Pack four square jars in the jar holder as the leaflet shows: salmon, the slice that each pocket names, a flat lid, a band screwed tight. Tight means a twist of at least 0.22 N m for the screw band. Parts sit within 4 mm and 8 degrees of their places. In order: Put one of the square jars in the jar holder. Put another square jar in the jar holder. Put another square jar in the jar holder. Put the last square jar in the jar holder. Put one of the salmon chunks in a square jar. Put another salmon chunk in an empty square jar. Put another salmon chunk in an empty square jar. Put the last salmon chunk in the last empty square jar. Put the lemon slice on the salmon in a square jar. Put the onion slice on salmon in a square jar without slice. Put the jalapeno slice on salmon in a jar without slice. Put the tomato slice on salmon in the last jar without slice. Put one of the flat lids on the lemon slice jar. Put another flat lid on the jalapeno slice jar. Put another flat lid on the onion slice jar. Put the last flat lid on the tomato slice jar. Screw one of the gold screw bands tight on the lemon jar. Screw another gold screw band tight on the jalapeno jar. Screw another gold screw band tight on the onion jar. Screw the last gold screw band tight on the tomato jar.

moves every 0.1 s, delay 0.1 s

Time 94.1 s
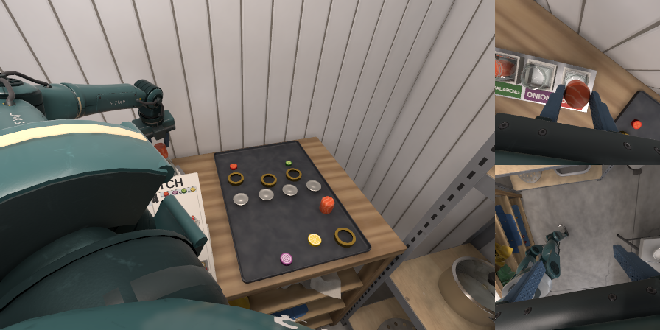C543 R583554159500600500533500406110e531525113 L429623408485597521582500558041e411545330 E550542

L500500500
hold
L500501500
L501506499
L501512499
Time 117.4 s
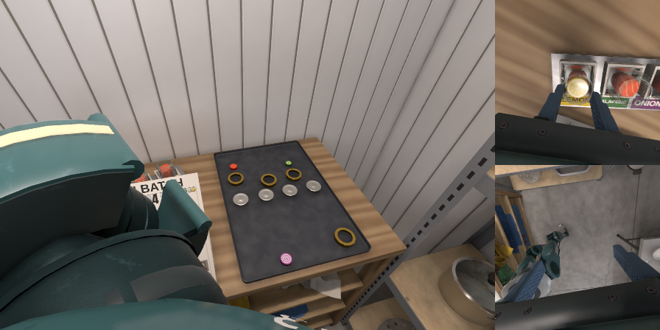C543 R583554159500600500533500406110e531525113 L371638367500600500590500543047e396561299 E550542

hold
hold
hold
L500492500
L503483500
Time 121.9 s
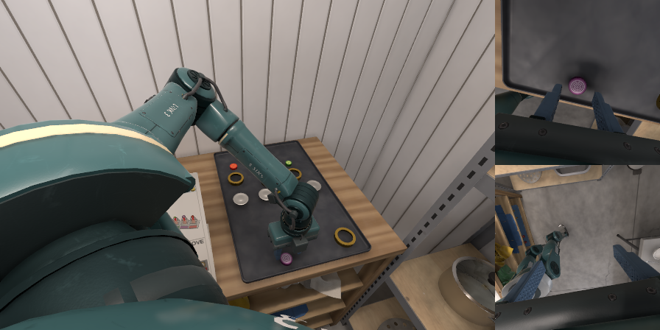C543 R583553159500600500533500406110e531525113 L528650326500600500596500527050e473552354 E550542

L500504500
L500509500
L500514499
L500517499500500500496
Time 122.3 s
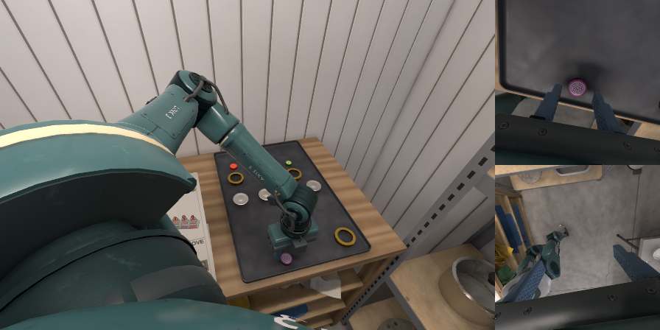C543 R583553159500600500533500406110e531525113 L528653326500600500596500527050e474553353 E550542

L501515500
L500510500
L500504500
L500501500
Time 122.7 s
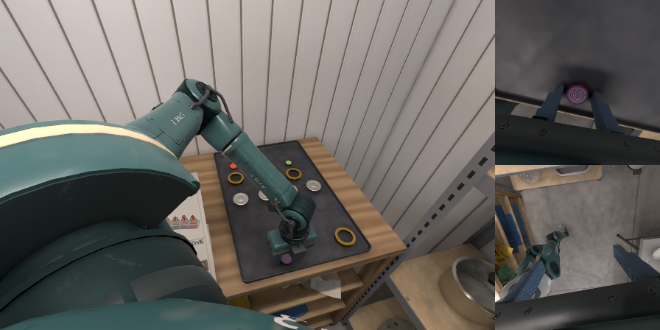C543 R583553159500600500533500406110e531525113 L528659326500600500596500527046e476557352 E550542

hold
L500500500500501500485
hold
hold
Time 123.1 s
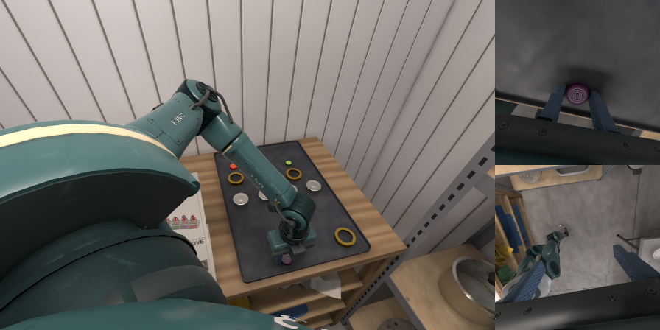C543 R583553159500600500533500406110e531525113 L528659326500600500597500526035e476557352 E550542

hold
L500495500
L500487500e498490502
L500482500
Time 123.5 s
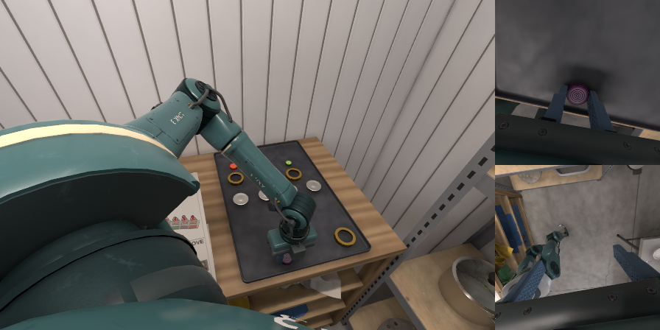C543 R583553159500600500533500406110e531525113 L528657326500600500597500526033e475556353 E550542

L500481500
L500485500
L500493500
hold
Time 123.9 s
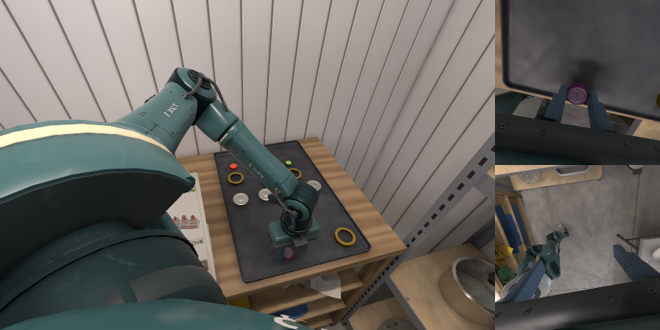C543 R583553159500600500533500406110e531525113 L528650326500600500597500526033e473552354 E550542

hold
L500492501
L499482502
L496469508
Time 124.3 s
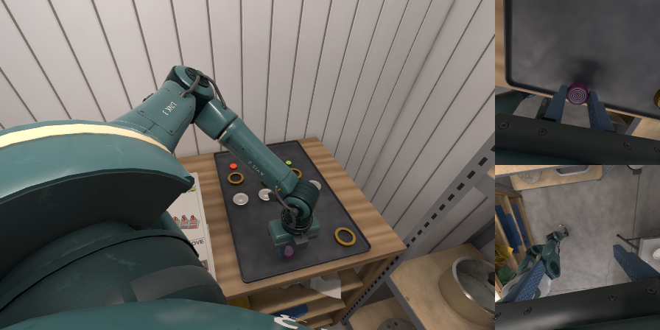C543 R583553159500600500533500406110e531525113 L528647326500600500597500526033e473551354 E550542

L493461516
L487464526500499500500e468479500
L483471536e464484497
L480483543e466491494
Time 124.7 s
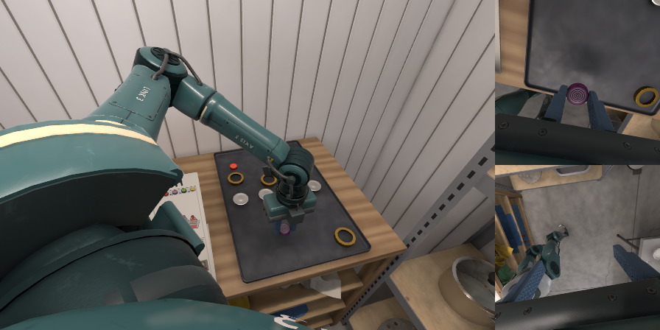C543 R583553159500600500533500406110e531525113 L524632335500600500596499527033e462543354 E550542

L477492547
L474497547
L471499545
L467500540
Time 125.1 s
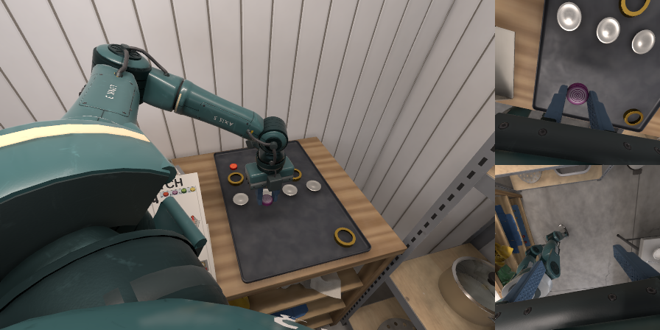C543 R583553159500600500533500406110e531525113 L514628356500600500596500527033e447541352 E550542

L462500536
L458500531
L454501526
L452501522
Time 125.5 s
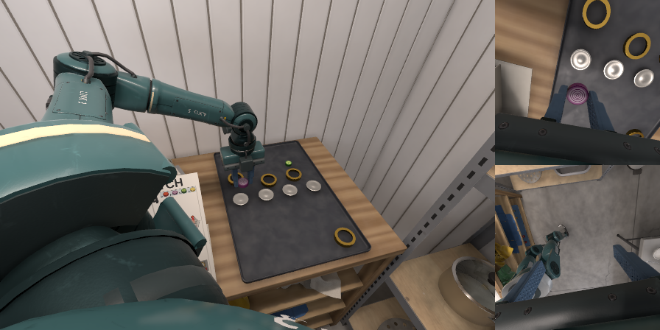C543 R583553159500600500533500406110e531525113 L497628371500600500596500527033e434542347 E550542

L450500519
L450500515
L449500512
L448500511e476506477
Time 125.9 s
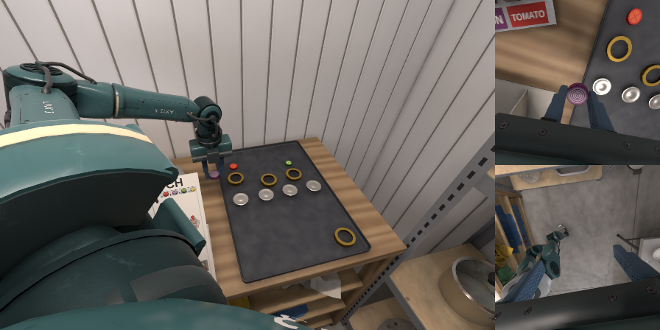C543 R583553159500600500533500406110e531525113 L474628380500600500596500527033e420544338 E550542

L449500510499500500500e478508478
L449500510
L449501510
L448501511
